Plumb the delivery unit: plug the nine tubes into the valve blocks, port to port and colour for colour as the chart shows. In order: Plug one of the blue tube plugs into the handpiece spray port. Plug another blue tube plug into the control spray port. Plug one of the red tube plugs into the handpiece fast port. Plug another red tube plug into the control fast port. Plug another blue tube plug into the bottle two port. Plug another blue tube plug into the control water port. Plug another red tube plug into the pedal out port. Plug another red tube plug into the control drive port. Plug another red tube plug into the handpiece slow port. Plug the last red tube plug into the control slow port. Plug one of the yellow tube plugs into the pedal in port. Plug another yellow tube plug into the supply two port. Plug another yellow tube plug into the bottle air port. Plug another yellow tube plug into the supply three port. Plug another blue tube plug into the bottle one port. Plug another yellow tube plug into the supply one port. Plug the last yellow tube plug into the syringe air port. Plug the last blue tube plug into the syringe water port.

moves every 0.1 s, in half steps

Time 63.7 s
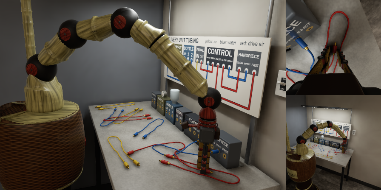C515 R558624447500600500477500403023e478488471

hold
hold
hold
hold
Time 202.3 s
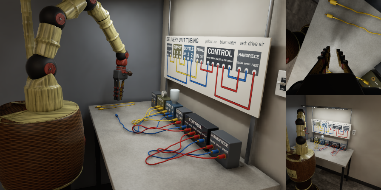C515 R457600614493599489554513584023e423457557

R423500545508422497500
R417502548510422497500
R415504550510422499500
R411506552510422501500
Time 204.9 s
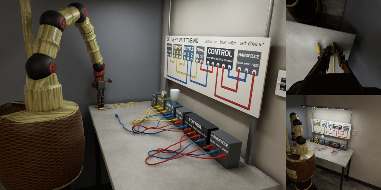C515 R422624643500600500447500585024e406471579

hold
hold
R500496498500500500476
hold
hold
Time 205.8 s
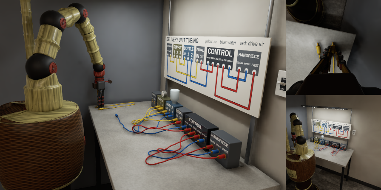C515 R422624643500600500447500585014e406472579

hold
hold
hold
hold
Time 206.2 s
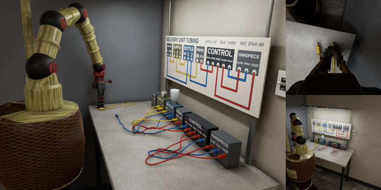C515 R422624643500600500447500585013e406472579

hold
R498476496
R500452496500502500500
R500424498500518500500
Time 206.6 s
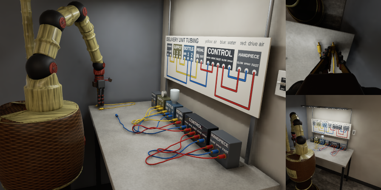C515 R422619643500600500448500585013e405469577

R504412494500536500500
R523412490500554502500
R547426483498568502500
R567452477498574502500
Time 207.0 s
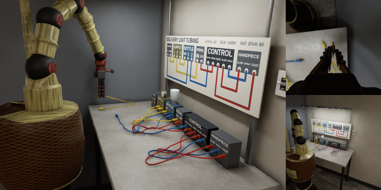C515 R427602641499600501482499598013e406459568

R575476477498576500500
R574492475498576500500
R571496477500576500500
R566494475500576500500
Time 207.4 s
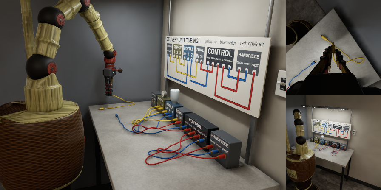C515 R443600637498600501537500593013e413458565

R562494476500576500500
R563494478500576500500
R563494480500576500500
R563494480500576500500
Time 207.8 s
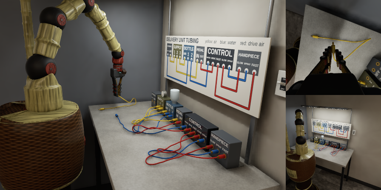C515 R457599632498600502581501558013e420459563

R563494478498576500500
R563496478498576500500
R563496478500576498500
R563494478500576498500
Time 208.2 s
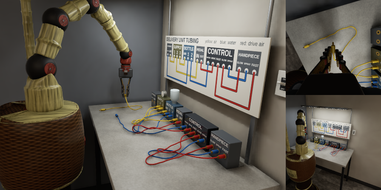C515 R470599628499600502600501506013e426460561

R565494478500576498500
R566494475500576500500
R568496475500576500500
R574494475500576498500
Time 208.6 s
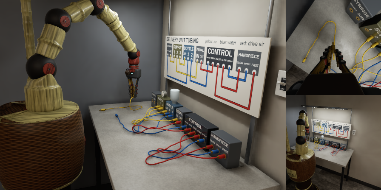C515 R485599624500600502587501451013e433462559

R578498475500576498500
R583508476500576498500
R583524480500572498500
R570540491500556498500
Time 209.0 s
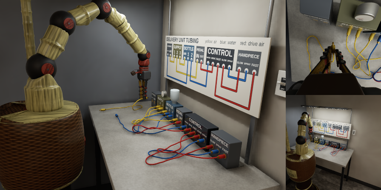C515 R503601620501600501549500413013e443468559

R550550503502538498500
R530548506502520498500
R520536505
R516522505
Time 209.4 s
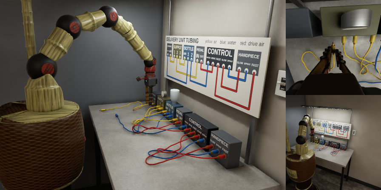C515 R511612621502600501532500405013e449477562

R514514503
hold
R502500498
hold
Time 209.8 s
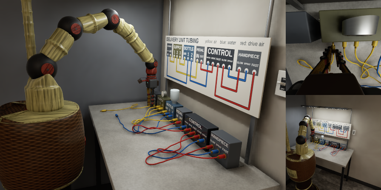C515 R513614621502600501532501405013e451480563

R498496498
hold
hold
R504494502498500502500
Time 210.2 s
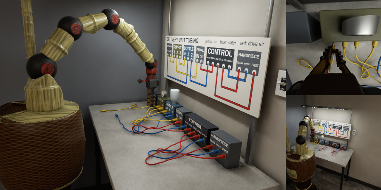C515 R513614622502600501532500405013e451480563

R510490505
R517490507
R516492503
R516494503500500500500
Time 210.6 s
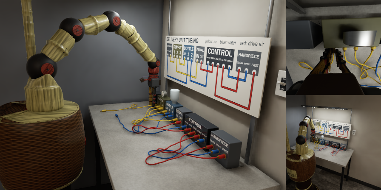C515 R517613623500600500532500405013e453482564

R516496503
R522496506
R526496506
R524496506
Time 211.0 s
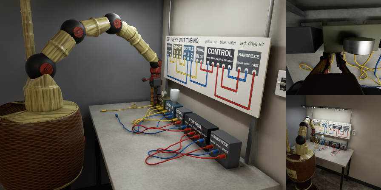C515 R519613624499600499532499405013e455485565

R514496503
R504496500
R496498498
R494498496
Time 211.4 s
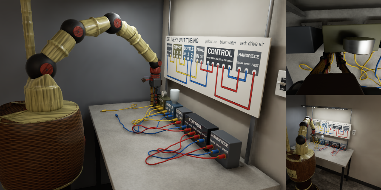C515 R519613624500600500532500405013e455485564

R496496496
hold
hold
hold
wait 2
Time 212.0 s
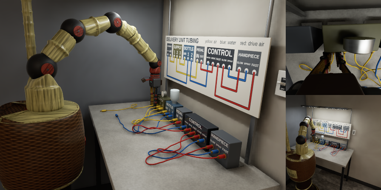C515 R519613624501600500532500405013e454484564

R496496496500500500511
hold
hold
hold
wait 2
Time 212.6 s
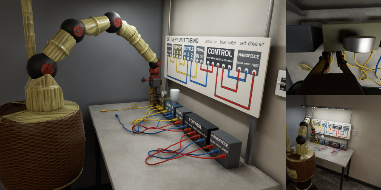C515 R518613624501600500532500405020e454483564

hold
hold
R498486498
R494466496
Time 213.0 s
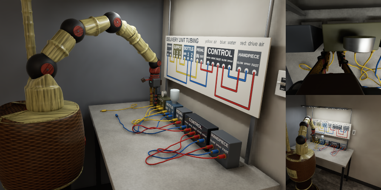C515 R518613624501600500532500405024e454483564

R477448492500498500500
R457440487500496500500
R435450484500480500500
R417466488500452500500
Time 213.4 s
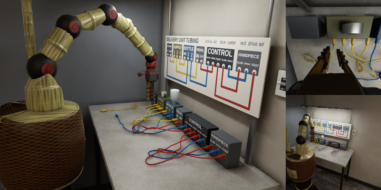C515 R510602622501600501538500408024e447473560

R409484492498432500500
R418490496498426500500
R426494497498424502500
R434494497500424502500
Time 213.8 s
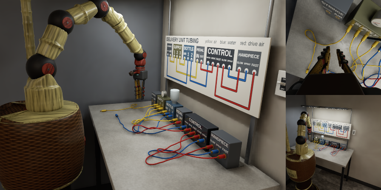C515 R493600621501600500579499439024e437465559

R435494494500424502500
R440492496500424502500
R440494496498424500500
R442496496498424500500
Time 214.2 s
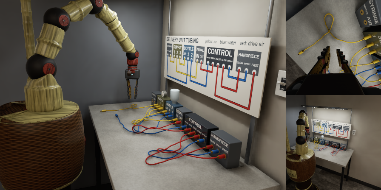C515 R480600620501600500600499491024e430460558

R442498496500424502500
R446496498500426502500
R444498496500426500500
R444498496500424500500
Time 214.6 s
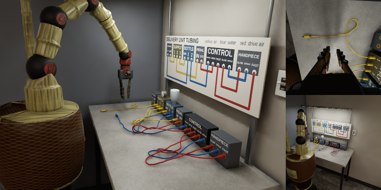C515 R468600620500600500589500545024e424457557

R442500496500424500500
R442500496500424500500
R442502496500424500500
R440502496500424502500
